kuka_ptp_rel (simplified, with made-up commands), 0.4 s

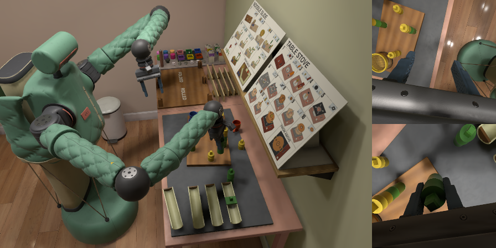R joints 97 38 -95 100 -97 86 -100, 842 -146 171, 20 -6 -98, -32 -95 0, 32. L joints 118 35 -84 128 -72 81 14, 519 -24 394, 20 -22 -96, -97 -15 -17, 66. Torso joints 509. Camera 769 -1113 1155, -7 75 -66, 100 6 -4

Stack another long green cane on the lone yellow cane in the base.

R: PTP_REL {A1 0.20, A2 -0.15, A3 -0.71, A4 4.27, A5 0.30, A6 -0.05, A7 3.46}
R: GRIP(22.8)
